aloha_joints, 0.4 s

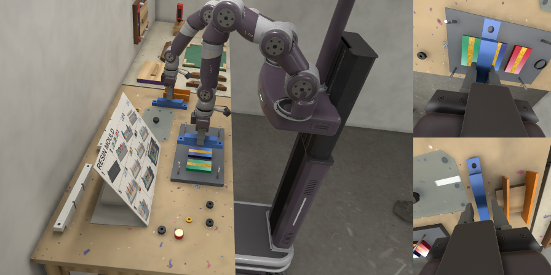R joints 11 77 -1 74 0 30 -10, 538 -284 68, 0 0 -100, -1 -100 0, 41. L joints -11 44 14 120 3 0 8, 361 130 138, 0 0 -100, 1 -100 0, 26. Torso joints 864. Base. Camera 373 1103 922, -3 -78 -62, -99 -5 11
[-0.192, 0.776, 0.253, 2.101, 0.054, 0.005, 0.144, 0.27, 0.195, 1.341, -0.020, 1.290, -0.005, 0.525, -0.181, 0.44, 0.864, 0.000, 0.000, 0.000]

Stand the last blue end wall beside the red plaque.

[0.094, 0.802, 0.303, 2.069, -0.066, -0.038, -0.023, 0.00, 0.196, 1.342, -0.020, 1.291, -0.004, 0.522, -0.182, 0.44, 0.864, 0.000, 0.000, 0.000]
